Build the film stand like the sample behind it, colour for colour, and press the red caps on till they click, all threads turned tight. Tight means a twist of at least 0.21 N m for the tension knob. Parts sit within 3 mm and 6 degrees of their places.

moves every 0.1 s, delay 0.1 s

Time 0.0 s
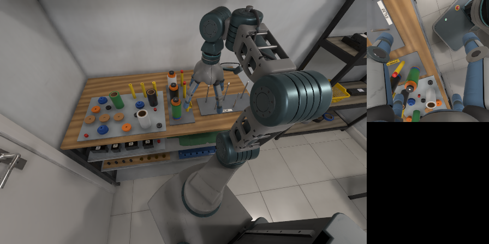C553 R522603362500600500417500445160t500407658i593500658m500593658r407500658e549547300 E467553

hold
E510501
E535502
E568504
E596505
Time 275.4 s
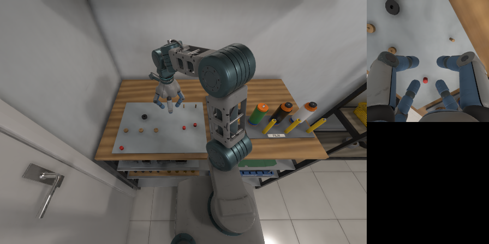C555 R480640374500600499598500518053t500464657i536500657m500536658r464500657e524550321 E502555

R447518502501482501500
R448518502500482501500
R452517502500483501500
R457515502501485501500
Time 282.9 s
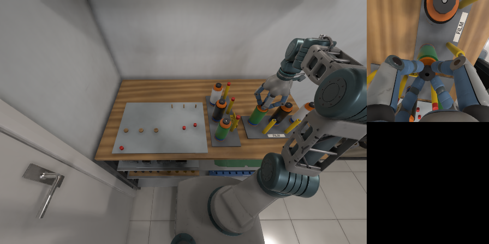C555 R599629368500600499448500415025t500476656i522500657m500520657r478500657e583549300 E502555

R500501500501522500500
R500501500501544500500
R500501501500555500500e500500501
R500501501499556500500
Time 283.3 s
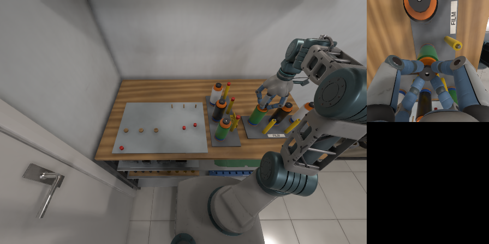C555 R599629369500600501425500433025t500476656i522500657m500520657r478500657e583548300 E502555

R501501501500556500500
R501501501500557500500
R501501501500557500500
R501501501500556500500
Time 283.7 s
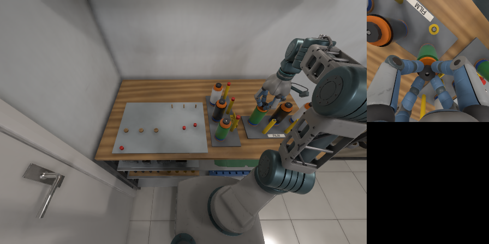C555 R599629369500600500400500507025t500476656i522500657m500520657r478500657e582548300 E502555

R501501501500556500500
R501501500500556500500
R501501500500556500500
R501501500500556500500
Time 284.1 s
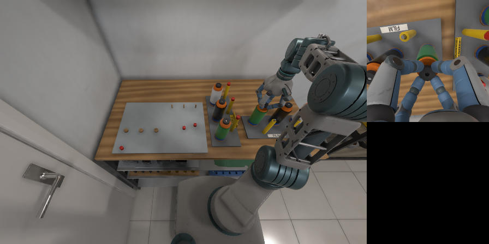C555 R599629369500600501444500583025t500476656i522500657m500520657r478500657e579547301 E502555

R501501500500556500500
R501501500499556500500
R501501500500556501500
R501501500500556500500
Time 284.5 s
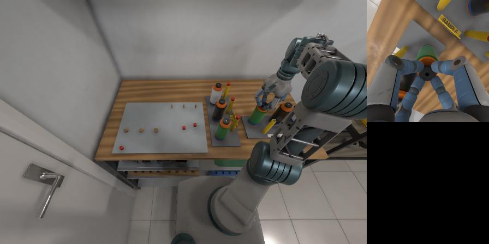C555 R599629369500600500521500598025t500476656i522500657m500520657r478500657e576547303 E502555

R501501499500556500500e495500502
R501501499500556500500
R501501499500555500500
R501501499500555500500
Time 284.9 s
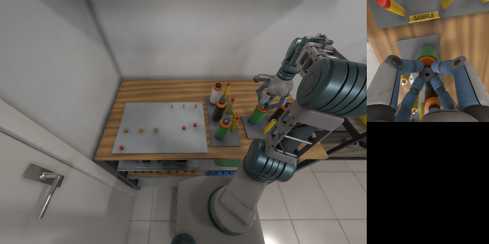C555 R599629369500600500585500553025t500476656i522500657m500520657r478500657e574547304 E502555

R501501499500555500500t500512495i479499489r521499489
R500501499500556500500i479499489r521499489
R500501499500556500500i479499489r521499489
R500501499500555500500i479499489r521499489
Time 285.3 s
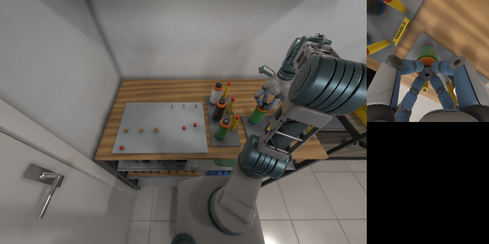C555 R599629369500600500597500475025t500476656i522500657m500520657r478500657e570547305 E502555

R500501500500555500500i479499489r521499489e494500503
R500502500500555500500i479499489r521499489
R500501500500555500500i479499489r521499489
R500501500500552500500i479499489r522499489
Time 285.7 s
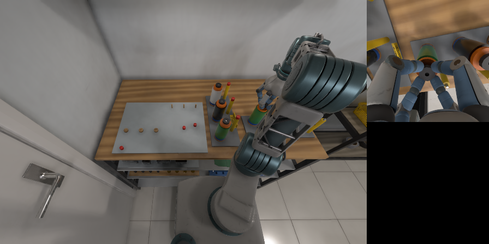C555 R599629369500600500550500414025t500476656i522500657m500520657r478500657e567547307 E502555

R500502500500534500500i479499489r521499489
Ri479499489r521499489
Ri479498489r521498489
Ri479498489r521498489
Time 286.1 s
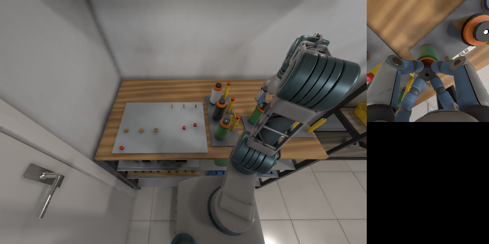C555 R599629368500600500512500401025t500476656i522500657m500520657r478500657e564547308 E502555

Ri479498489r522498489
Rt500506498i489499495m500489495r511499495
R500501501500498500500t500499500i499500500m500499500r499500500
R500501502500497500500t500498500i502500500m500502500r498500500
Rt500496500i504500500m500504500r496500500
R500502501500487500500t500496500i505500500m500504500r496500500
R500501501500466500500t500497500
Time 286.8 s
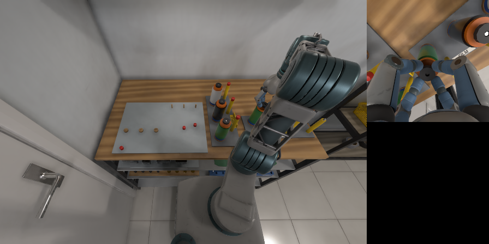C555 R599629369500600500515500401029t500474656i524500657m500522658r476500657e564547308 E502555

R501500500500450500500t500499500i502500500
R501499500500445500500i502500500m500505499r497500500
R500499500500445500500t500499501i502500500m500505500
R499499500500445500500
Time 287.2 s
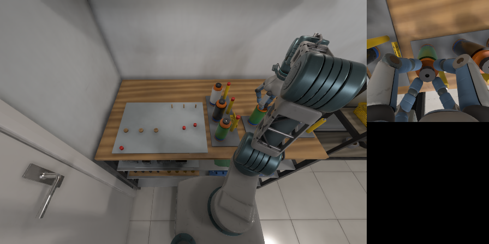C555 R599630369500600500562500421036t500471656i528500657m500526658r472500657e567547307 E502555

R500500500500445500500i502500500r498500500e512500494
R500500500500445501500t500499500
R501500500500445501500
R500500500500445500500
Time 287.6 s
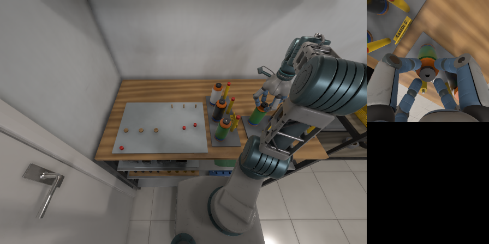C555 R599630369500600500600500500041t500470657i530500657m500530658r470500657e571547305 E502555

R499500500500445500500
R500500500500445500500
R500500500500445500500
R500500500500445500500
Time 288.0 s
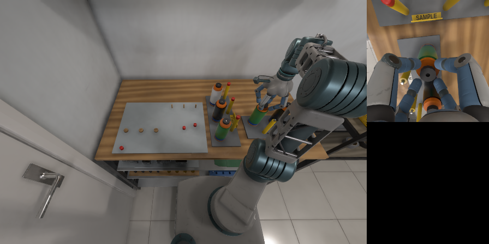C555 R599630369500600500576500565042t500469657i531500657m500530658r469500657e574547303 E502555

R500500500500445500500
R500500500500445500500
R500500500500445500500
R500499500500445500500
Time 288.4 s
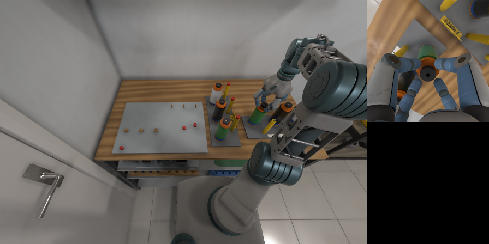C555 R599630369500600500496500600042t500469657i531500657m500530658r469500657e577547302 E502555

R500500500500446500500
R500500500500446500500
R500500500500445500500
R500499500500445500500
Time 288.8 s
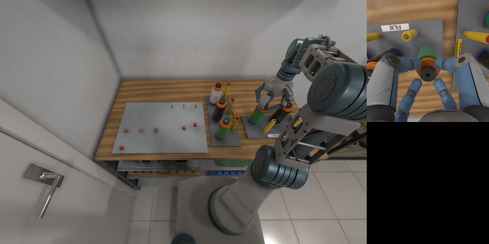C555 R599630369500600500426500567042t500469657i531500657m500530658r469500657e579548301 E502555

R500500500500445500500
R500500500500445500500
R500500500500445500500
R500500500500445500500
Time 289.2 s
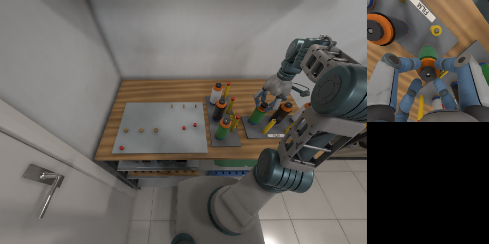C555 R599630369500600500400500493042t500469657i531500657m500530658r469500657e582548301 E502555

R500500500500445500500
R500500500500445500500
R500500499501457500500
R500500500501478500500
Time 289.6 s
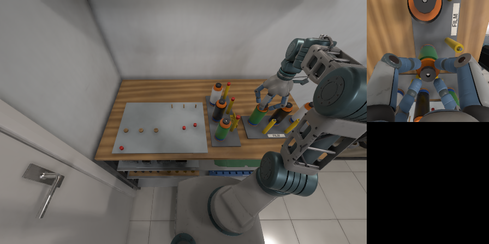C555 R599630369500600499436499423042t500469657i531500657m500530658r469500657e583549301 E502555

hold
hold
hold
R499499499500502500500t500504500i496500500m500495500r504500500
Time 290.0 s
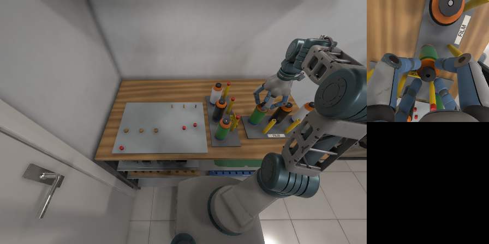C555 R599630369500600500452500412042t500469657i531500657m500530658r469500657e584549300 E502555

Re503501498
R499499499500502500500t500504500i496500500m500495500r504500500
Rt500505500i496500500m500495500r504500500
R500500501500501500500i496500500m500495500r504500500
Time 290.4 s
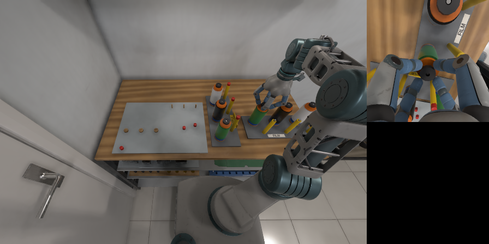C555 R599629369500600500450500413034t500473657i527500657m500526658r472500657e584549300 E502555

R500500501500505500500t500505500i496500500m500495500r504500500
R500500500500523500500t500499500i496500500m500499500r504500500
R500500500500542500500t500501500i499500500m500497499r501500500
R500500500500552500500t500507497i491500496m500488495r509500496
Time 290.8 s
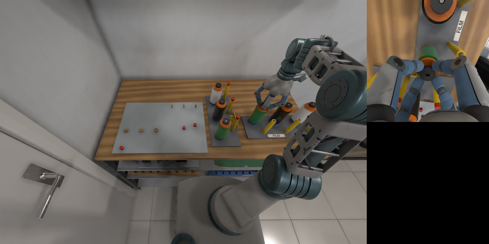C555 R599629369500600500444500417029t500476658i524500657m500524658r475500658e584549300 E502555

R500500500500555500500t500513494i483500491m500480490r517500491
R500500500499555500500t500516492i478500488m500475487r522500488
R500500500499555500500i479500489m500476487
R500500500500555500500t500514493
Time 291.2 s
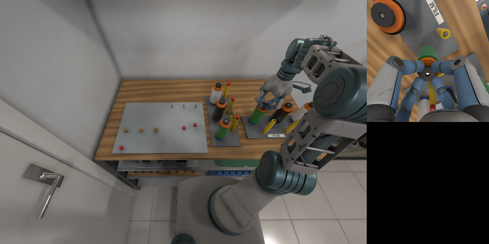C555 R599629369500600500401500487026t500477657i522500657m500522658r477500657e582548300 E502555

R500499500500555500500r520500490
R500499500500554500500
R500500500500554500500
R500500500500555500500e497500501
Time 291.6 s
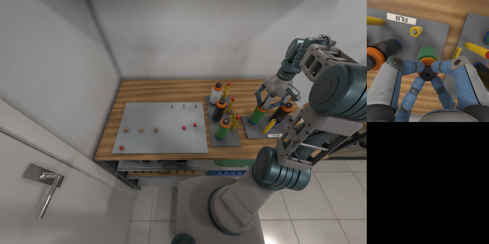C555 R599629369500600500421500562026t500478657i522500657m500522658r477500656e580548301 E502555

R500499500500555500500
R500499499500555500500
R500500499500555500500
R500500499499554500500
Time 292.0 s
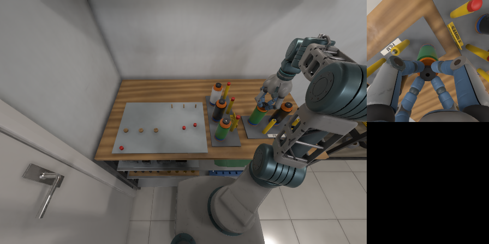C555 R599629369500600501490499599026t500478657i522500657m500522658r477500656e578547301 E502555

R500499500499554500500
R500500499500555500500
R500500499500555500500
R500499499500555500500
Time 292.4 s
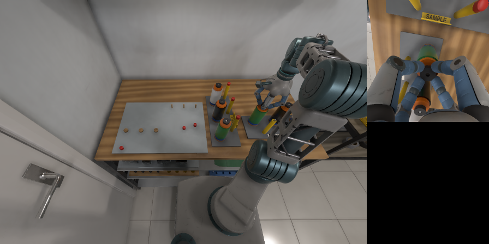C555 R599629369500600500564500577026t500478657i522500657m500522658r478500656e574547303 E502555

R500500499500555500500
R500500499500554500500e495499502
R500500499500554500500
R500500500500555500500
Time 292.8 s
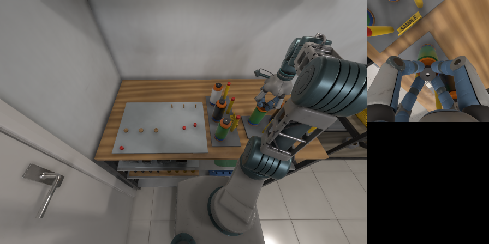C555 R599629369500600500598500518026t500478657i522500657m500522658r478500656e571547304 E502555

R500499500500555500500
R500500500500554500500
R500500500500554500500
R500499500500555500500
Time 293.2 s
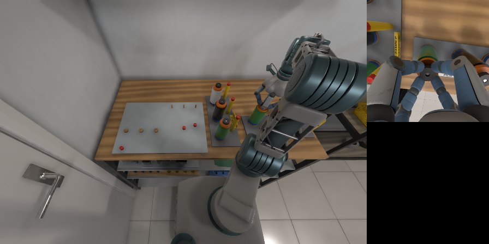C555 R599630369500600500582500442026t500477657i522500657m500522657r477500656e567547306 E502555

R500500500500551500500
R500500500500533500500
hold
hold
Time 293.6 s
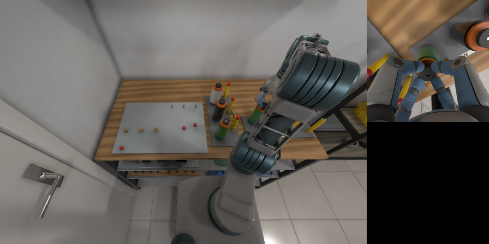C555 R599630369500600500521500402026t500477657i522500657m500522657r477500656e564547308 E502555

hold
R500499500500499500500t500507497i490500495m500488494r510500495
R500499500500498500500t500499500i499500500m500499500r499500500
Rt500498500i502500500m500502500r498500500
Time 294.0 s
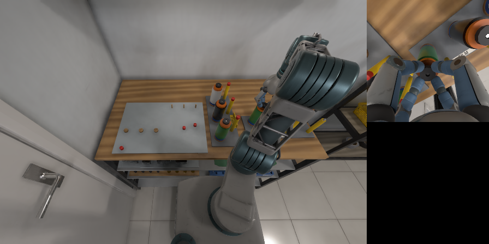C555 R599630369500600499517500402026t500477657i523500657m500522658r477500657e564547308 E502555

R500500500501495500500t500496500i504500500m500504500r496500500
R500500500501476500500t500495500i506500500m500508499r495500500
R500500500500457500500t500495500i506500500m500508499r494500500e509500494
R500500500500447500500m500505500r496500501
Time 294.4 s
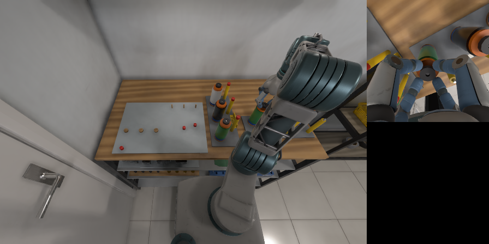C555 R599630369500600500532500405034t500473657i526500657m500526658r473500657e565547308 E502555

R500500499500446500500m500501500
R499500500500446500500
R499500500500445500500
R501500500500445500500t500500501
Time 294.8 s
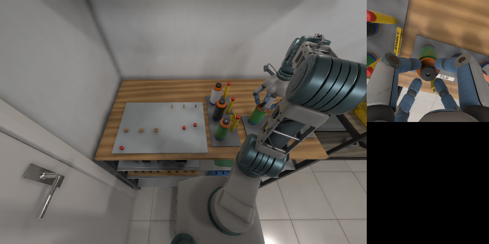C555 R599630369500600500589500455042t500470657i530500657m500531657r469500658e568547306 E502555

R501500500500445500500
R500500500500446500500
R500500500500446500500e511501496
R500500500500445500500
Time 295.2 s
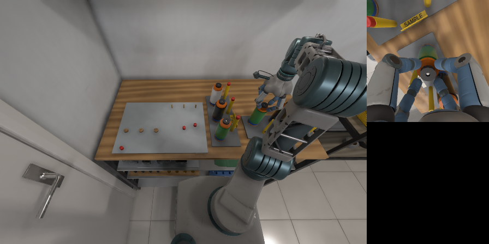C555 R599630369500600500591500542042t500470658i531500657m500530657r469500658e572547304 E502555

R500500500500445500500
R500500500500446500500
R500500500500446500500
R500500500499445500500
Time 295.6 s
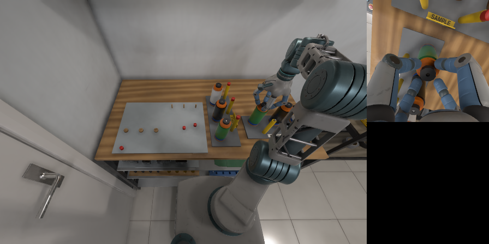C555 R599630369500600501534499594042t500470658i531500657m500530657r469500658e576547302 E502555

R500500500499445500500
R500500500500446500500
R500500500500446500500
R500500500500445500500
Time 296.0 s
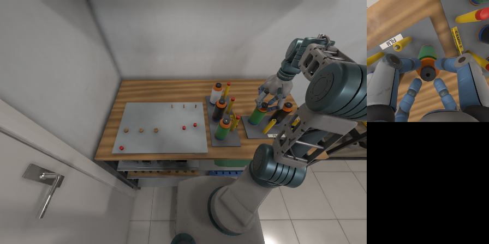C555 R599630369500600500456500590042t500470658i531500657m500530657r469500658e578547302 E502555

R499500500500445500500
R500499500500446500500
R500499500500446500500
R500500500500445500500
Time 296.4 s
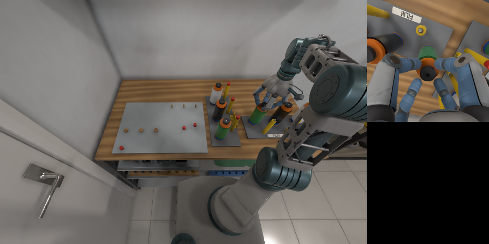C555 R599629369500600500405500532042t500470658i531500657m500530657r469500658e580548301 E502555

R500500500500445500500
R500500500500446500500
R500500500500446500500
R500500500500445500500
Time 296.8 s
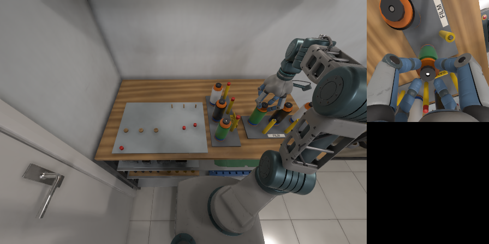C555 R599629369500600500411500454042t500470658i531500657m500530657r469500658e582548301 E502555

R500500500500449500500
R500500500500468500500
R500500500500488500500
hold
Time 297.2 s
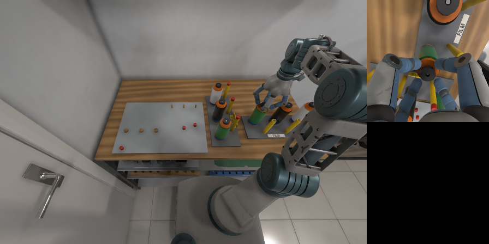C555 R599629369500600500451500413042t500470658i531500657m500530657r469500658e583549300 E502555

hold
R500500500500501500500t500506500i496500501m500495501r506500500
R499499500500502500500m500495501
Rt500506500m500495500r506500500
R500500500500502500500t500506500i495500500m500494500r506500500
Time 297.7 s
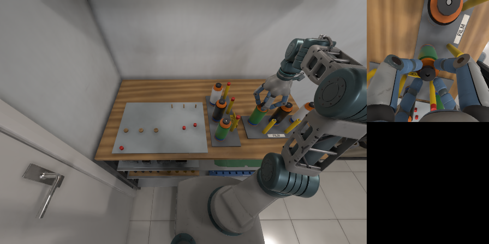C555 R599629369500600500451500413035t500474658i528500658m500528658r473500658e583549300 E502555

Rt500501500i494500500m500494500r506500500
R500500500500505500500i494500500m500494500r503500500
R500500499500523500500t500503499i498500499m500497499r502500499e503501498
R500501500500542500500t500510496i491500495m500490495r511500495
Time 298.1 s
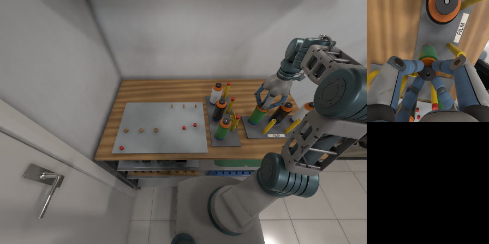C555 R599629369500600500447500415029t500475658i524500658m500523659r477500659e583549300 E502555

R500501500500552500500t500515493i482500490m500482490r519500490
R500500500500555500500t500518491i477500488m500476487r525500487
R500500500500555500500i478500489
R500500500500555500500
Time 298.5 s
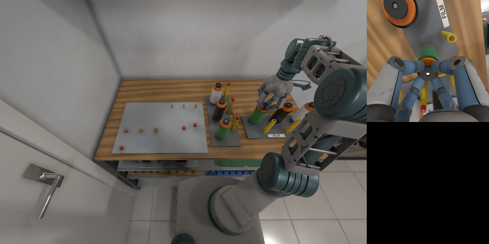C555 R599630369500600500405500468025t500478657i523500657m500522658r478500657e583549300 E502555

R500499500500555500500
R500499499500555500500
R500500499500554500500
R500500500500554500500
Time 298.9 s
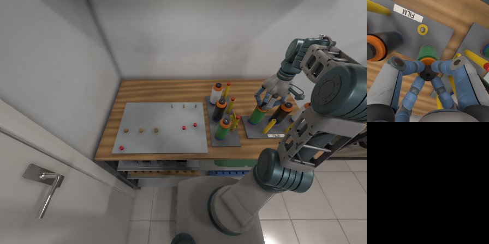C555 R599630369500600500407500536025t500478657i522500657m500522658r478500657e581548301 E502555

R500499500500555500500
R500499500500555500500
R500500500500555500500
R500500500500554500500
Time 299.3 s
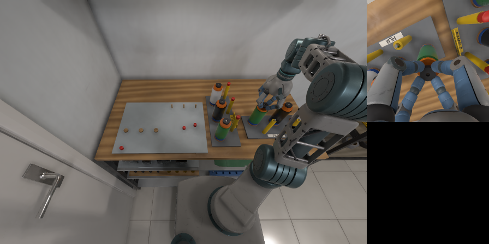C555 R599630369500600500461500592025t500478657i522500657m500522658r478500657e578547301 E502555

R500500500500554500500
R500500500500555500500e496500502
R500500500500555501500
R500500500500554501500
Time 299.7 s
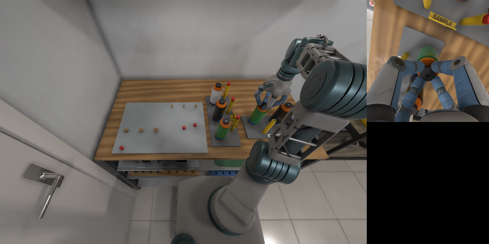C555 R599630369501600500547500588025t500478657i522500657m500522658r478500657e575547302 E502555

R500500500500555500500
R500500500500555500500
R500500500500555500500
R500500500500554500500
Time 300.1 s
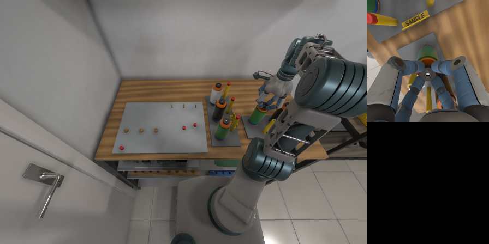C555 R599630369500600500593500537025t500478657i522500657m500522658r478500657e572547304 E502555

R500500500500554500500
R500500500500555500500
R500500500500555500500
R500500500500555500500e494500503
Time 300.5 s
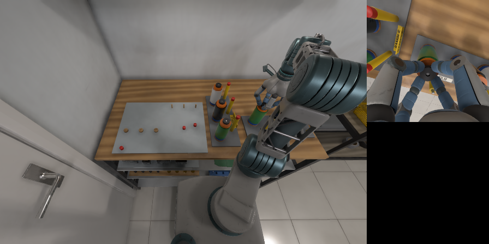C555 R599630369500600500592500460025t500478657i522500657m500522658r478500657e568547306 E502555

R500500500500554500500
R500500500500551500500t500516493i479499489m499477487r523499487
R500500500500533500500
hold
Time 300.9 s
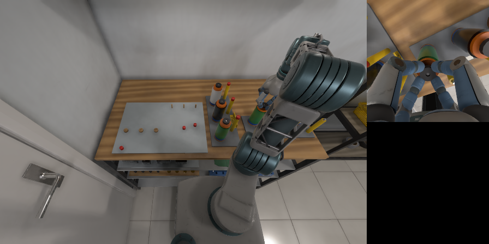C555 R599630369500600500527500404025t500478657i522500657m500522658r478500657e565547307 E502555

Rt500514494i482499491m499480490r520499490
Rt500511495i486499493m499484492r517499492
Ri486499493m499484492r517499492
Rt500506498i493499497m499491496r509499496
R500500500500499500500t500501500i499500500m500499500r501500500
R500500500500498500500t500498500i502500500m500502500r498500500
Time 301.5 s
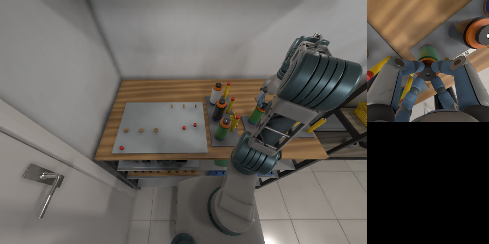C555 R599630369500600500517500401026t500477658i523500657m500522658r478500657e565547308 E502555

R500500500500498500500t500496500i504500500m500504500r496500500
R500500500500487500500t500493499i507500499m500508499r493500499
R500500500500466500500t500493499i507500500r493500499
R500500500500451500500t500496500i504500500m500505500r495500500
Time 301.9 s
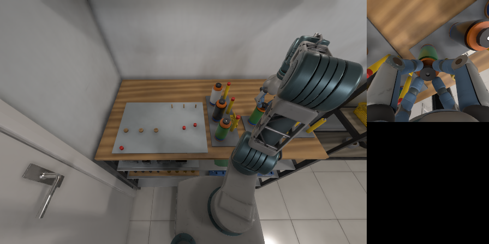C555 R599630369500600500525500403034t500473658i527500657m500526658r474500658e565547307 E502555

R500500500500446500500t500499500m500501500r498500500
R500500500500445500500
R500500500500445500500
R500500500500446500500e511500494
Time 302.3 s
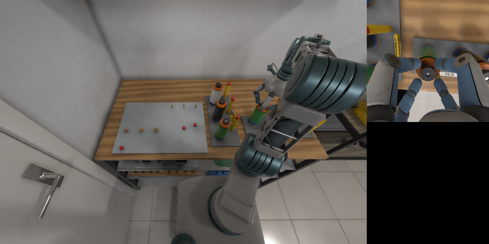C555 R599630369500600500579500438043t500469658i531500657m500531657r469500657e568547306 E502555

R500500500500446500500
R501500500500445500500
R500500500500445500500
R500500500500446500500
